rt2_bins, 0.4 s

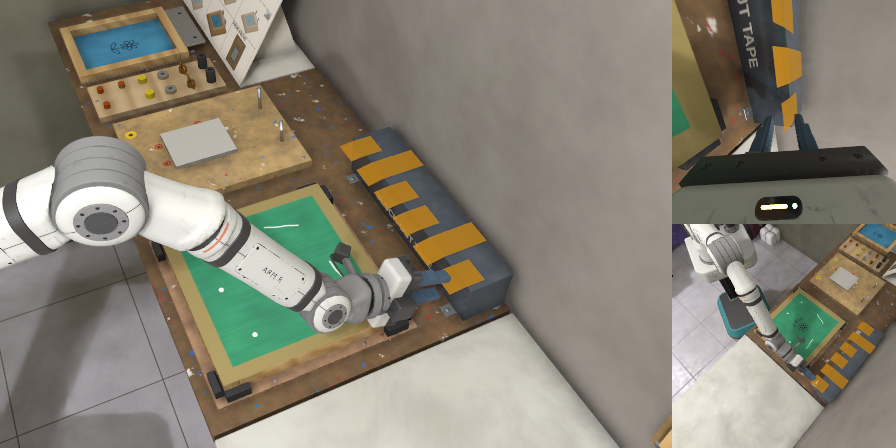R 872 185 88, 86 37 -35, 32 13 94, 30. Base. Camera 641 -498 990, 6 67 -74, 100 -6 3

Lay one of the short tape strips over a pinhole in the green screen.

0 135 131 129 128 128 128 255 128 128 128
